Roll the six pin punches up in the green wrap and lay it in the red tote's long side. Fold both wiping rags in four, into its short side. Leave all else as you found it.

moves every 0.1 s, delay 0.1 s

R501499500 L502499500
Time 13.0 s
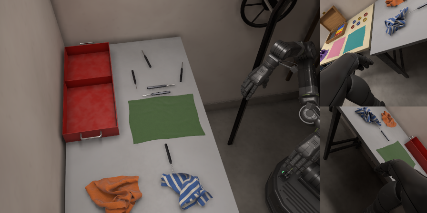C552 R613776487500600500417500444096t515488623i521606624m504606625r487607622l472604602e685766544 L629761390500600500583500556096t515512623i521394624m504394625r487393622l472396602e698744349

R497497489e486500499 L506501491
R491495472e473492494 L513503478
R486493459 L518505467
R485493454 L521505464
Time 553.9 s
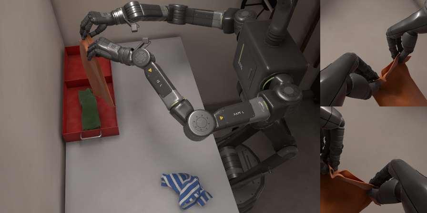C552 R422701497429565471440424476000t515540625i521551626m505549626r487547621l472548610e522723565 L434702473429565526561576478000t516461624i521447626m504453625r488453621l472451609e532715397

R501498501
hold
hold
hold
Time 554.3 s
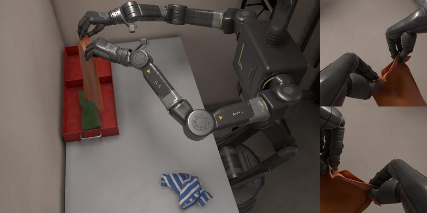C552 R423700497429564472440424476000t515540625i521551626m505549626r487547621l472548610e522723565 L434702473428564526560577478000t516461624i521447626m504453625r488453621l472451609e532716397

hold
hold
hold
hold
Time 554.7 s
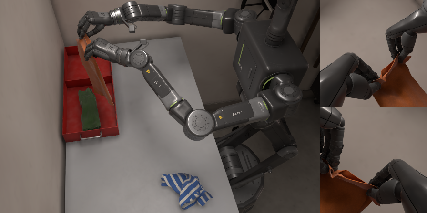C552 R422700497429564472440424476000t515540625i521551626m505549626r487547621l472548610e522723565 L434702473428564526560577478000t516461624i521447626m504453625r488453621l472451609e532716398

hold
hold
hold
hold
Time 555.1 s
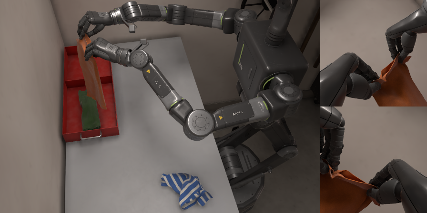C552 R422700497429564472440424476000t515540625i521551626m505549626r487547621l472548610e522723565 L434702473428564526560577478000t516461624i521447626m504453625r488453621l472451609e532716398

hold
hold
hold
hold
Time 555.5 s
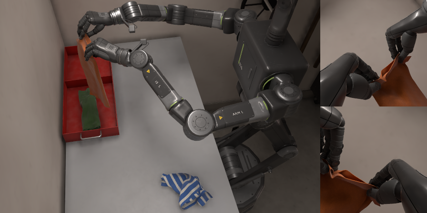C552 R422700497429564472440424476000t515540625i521551626m505549626r487547621l472548610e522723565 L434702473428564526560577478000t516461624i521447626m504453625r488453621l472451609e532716398

hold
hold
hold
hold
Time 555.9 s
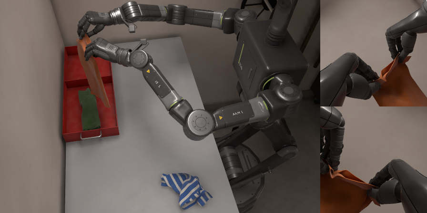C552 R422700497429564472440424476000t515540625i521551626m505549626r487547621l472548610e522723565 L434702473428564526560577478000t516461624i521447626m504453625r488453621l472451609e532716398

hold
hold
hold
hold
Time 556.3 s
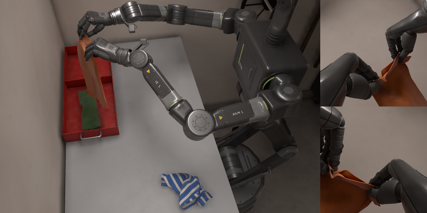C552 R422700497429564472440424476000t515540625i521551626m505549626r487547621l472548610e522723565 L434702473428564526560577478000t516461624i521447626m504453625r488453621l472451609e532716398

hold
hold
hold
hold
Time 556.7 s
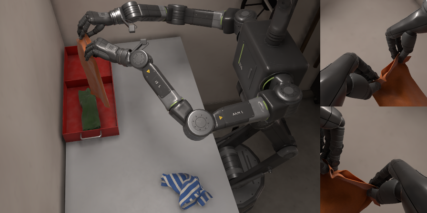C552 R422700497429564472440424476000t515540625i521551626m505549626r487547621l472548610e522723565 L434702473428564526560577478000t516461624i521447626m504453625r488453621l472451609e532716398

hold
hold
hold
hold
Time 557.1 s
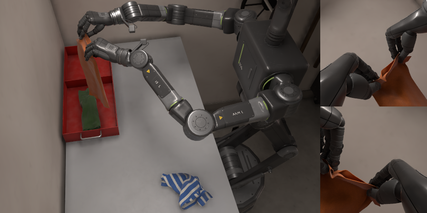C552 R422700497429564472440424476000t515540625i521551626m505549626r487547621l472548610e522723565 L434702473428564526560577478000t516461624i521447626m504453625r488453621l472451609e532716398

hold
hold
hold
hold
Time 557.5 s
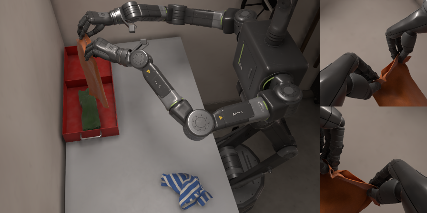C552 R422700497429564472440424476000t515540625i521551626m505549626r487547621l472548610e522723565 L434702473428564526560577478000t516461624i521447626m504453625r488453621l472451609e532716398

hold
hold
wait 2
Re499511493
Re498519487
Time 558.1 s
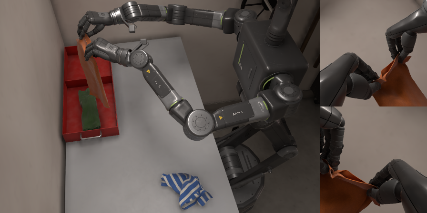C552 R422700497429564472440424476000t515540625i521551626m505549626r487547621l472548610e522725564 L434702473428564526560577478000t516461624i521447626m504453625r488453621l472451609e532716398

Re498521484
Re499521483
Re499519482
hold
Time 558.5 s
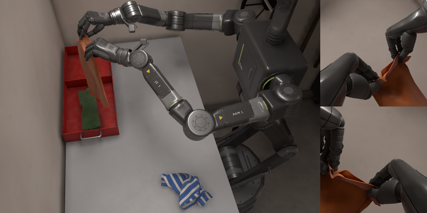C552 R422700497429564472440424476000t515540625i521551626m505549626r487547621l472548610e521733558 L434702473428564526560577478000t516461624i521447626m504453625r488453621l472451609e532716398

hold
hold
hold
hold
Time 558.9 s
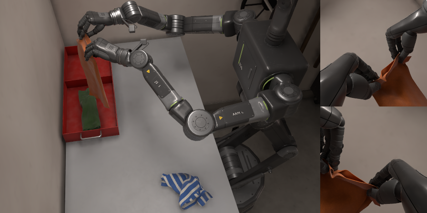C552 R422700497429565472440424476000t515540625i521551626m505549626r487547621l472548610e521733557 L434702473428564526560577478000t516461624i521447626m504453625r488453621l472451609e532716398

B503498495
B511493482
B521487464
R496502504499500500500 B530480448
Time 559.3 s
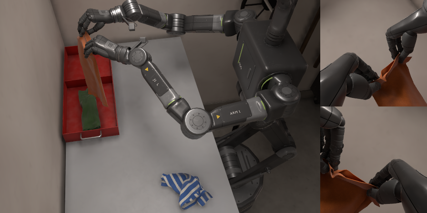C552 R421699507427564476439423479000t515540625i521551626m505549626r487547621l472548610e520733563 L431701482429563530558577475000t516461624i521447626m504453625r488453621l472451609e524716404

B536476439
B540474433
B540474433
R504498501 B534477441
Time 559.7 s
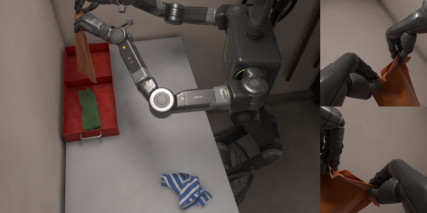C552 R410701551424565489436424491000t515540625i521551626m505549626r487547621l472548610e521734586 L416703525436564542554576464000t517461624i521447626m504453625r488453621l472451609e495716429

B528481452
L507496495500500500500 B519488467
B508495485
hold
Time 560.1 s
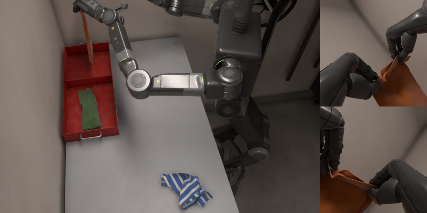C552 R411701576423564497436423498000t515540625i521551626m505549626r487547621l472548610e524734599 L414702550441564549549576458000t517460624i521447626m504453625r488453621l472451609e481716444

hold
hold
hold
hold
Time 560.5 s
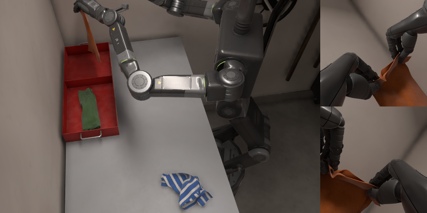C552 R411700573423564497436423497000t515540625i521551626m505549626r487547621l472548610e524734598 L414702547441564549549577459000t517460624i521447626m504453625r488453621l472451609e482716444

hold
hold
hold
L502498496
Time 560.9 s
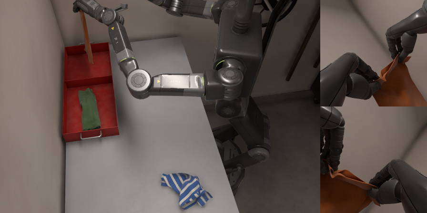C552 R411701574423564497436423498000t515540625i521551626m505549626r487547621l472548610e524734599 L414702548441564549549577459000t517460624i521447626m504453625r488453621l472451609e482716444

hold
R501499499 L501499499500500500500
hold
hold
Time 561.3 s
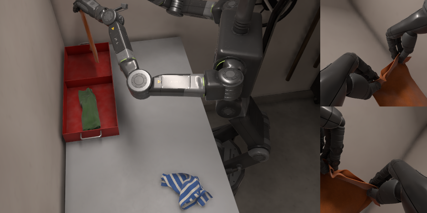C552 R411701574423564497436423498000t515540625i521551626m505549626r487547621l472548610e524734598 L414702548441564549549577459000t517461624i521447626m504453625r488453621l472451609e482716444

hold
hold
hold
hold
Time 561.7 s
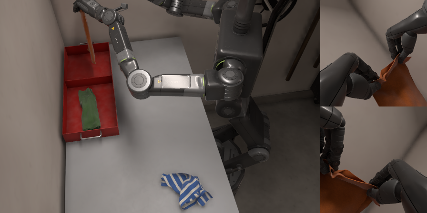C552 R411701574423564497436423498000t515540625i521551626m505549626r487547621l472548610e524734598 L414702548441564549549577459000t517461624i521447626m504453625r488453621l472451609e482716444

hold
hold
hold
hold
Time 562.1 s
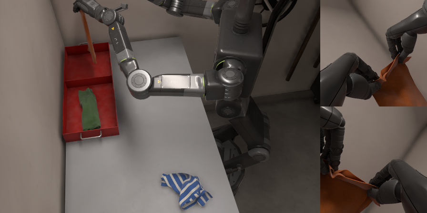C552 R411701574423564497436423498000t515540625i521551626m505549626r487547621l472548610e524734598 L414702548441564549549577459000t517460624i521447626m504453625r488453621l472451609e482716444

hold
hold
hold
hold
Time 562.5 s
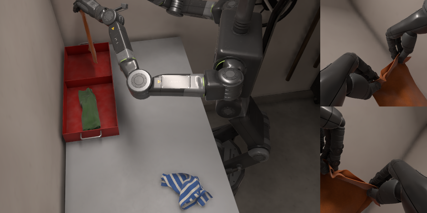C552 R411701574423564497436423498000t515540625i521551626m505549626r487547621l472548610e524734598 L414702548441564549549577459000t517460624i521447626m504453625r488453621l472451609e482716444

hold
hold
hold
R501499499 L501500499
